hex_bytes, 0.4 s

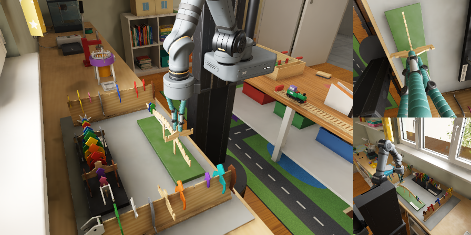R 7 516 708, 0 100 0, -55 0 -83, 8. Base. Camera 710, 0 56 83, 100 0 0

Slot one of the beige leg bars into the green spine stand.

7FD8048B2800800800FFF800800800
